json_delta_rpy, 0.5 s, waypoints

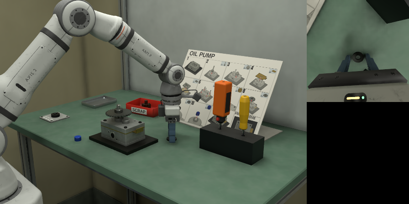R 641 -112 13, 0 0 -100, -65 -76 0, 47. Camera -182 -963 491, 63 72 -29, 75 -66 -2

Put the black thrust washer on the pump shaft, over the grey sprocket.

{"arm": {"position": {"x": -0.8, "y": 0.7, "z": 4.4}, "grip": 0.00}}
